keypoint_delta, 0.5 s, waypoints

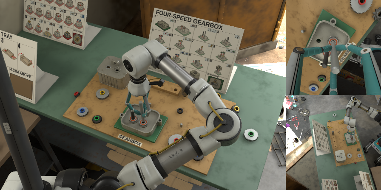R -75 1042 779, 0 100 0, -45 -1 -89, 9, tips 0 -10 198, 10 6 199, -9 5 200. Base. Camera 1157, -5 77 64, 100 7 0

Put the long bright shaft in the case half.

R501511504500501499494499488t500518493i477487489m525485488 B500500500
